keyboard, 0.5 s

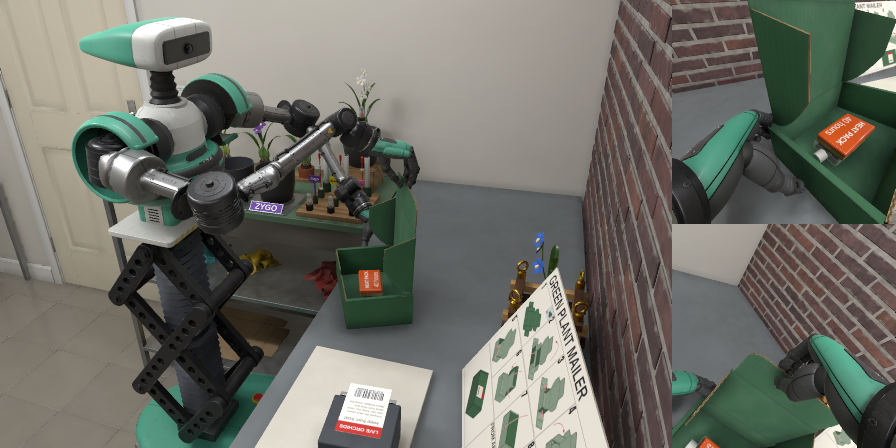R 141 507 1215, 26 97 4, 95 -26 20, 0, tips 15 39 124, 21 53 125, 4 51 125, -13 50 122, -28 51 109. L 94 755 1288, -5 82 -56, -93 17 32, 83, tips 15 2 124, 21 -96 125, 4 -96 125, -12 -96 122, -27 -94 107. Base. Camera 1650, -2 45 89, 100 4 0

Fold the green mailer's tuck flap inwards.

R> a27 f5 s4 i3 q1 l15 L> x1
